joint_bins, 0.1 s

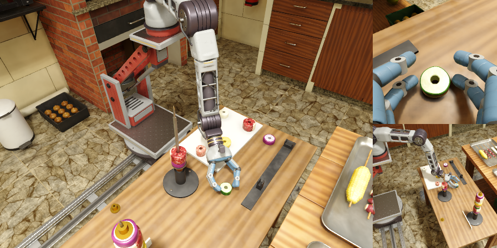R joints 29 85 84 10 -49 88, 826 -385 38, 68 -52 -52, -61 -79 0, 49, tips 19 -32 147, 18 33 147, -18 33 147, -18 -33 147. Torso joints 555. Base. Camera 1068 -861 826, -49 55 -68, 77 63 -4

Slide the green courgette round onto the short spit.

128 130 126 128 128 128 85 128 129 127 128 126 127 128 126 127 128 130 127 128 128 128 128
